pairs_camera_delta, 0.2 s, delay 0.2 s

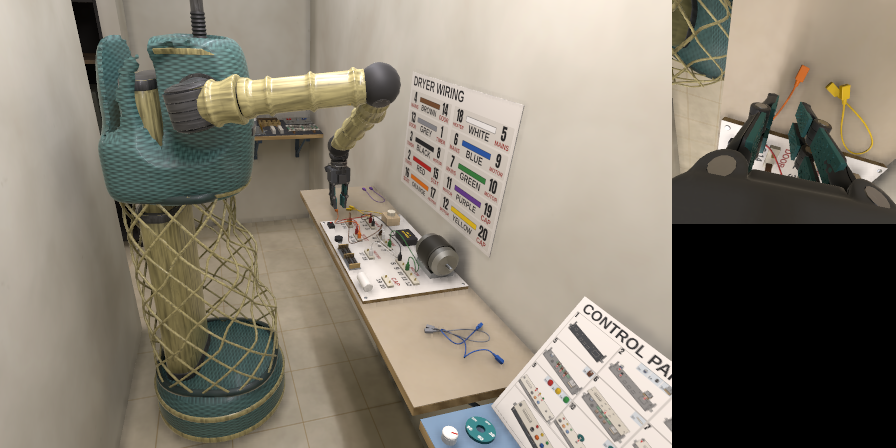R 10 -86 1697, -1 92 39, 95 -11 30, 26. Base. Camera 1589, 3 -89 -45

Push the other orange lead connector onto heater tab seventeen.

position x=-3 y=+8 z=+16 rotation rx=-0.1 ry=+3.6 rz=+1.8 | base forward=+0 left=+0 turn_left=+0.0
